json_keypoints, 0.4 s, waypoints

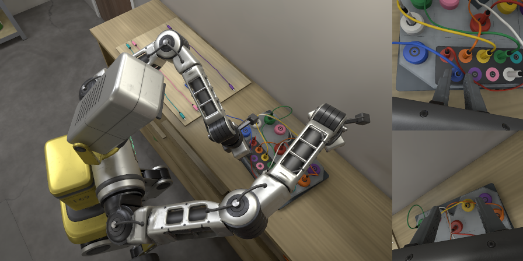R 651 -174 196, 44 16 -88, -1 -98 -18, 58. L 467 -77 63, 50 -2 -86, -3 -100 0, 21. Base. Camera 157 -435 928, 17 48 -86, 94 -35 -1
{"right": {"points": [598.3, -193.6, 302.0, 651.5, -135.9, 203.1, 650.9, -213.0, 188.9]}, "left": {"points": [406.5, -75.2, 166.8, 466.2, -97.9, 63.2, 467.4, -56.9, 63.0]}, "base": [0.0, 0.0, 0.000]}

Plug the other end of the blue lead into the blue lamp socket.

{"right": {"points": [596.1, -189.0, 300.6, 649.2, -129.7, 202.0, 648.7, -210.1, 187.2]}, "left": {"points": [404.3, -74.0, 171.5, 463.8, -98.9, 67.8, 465.1, -53.3, 67.6]}, "base": [0.1, 0.0, 0.000]}
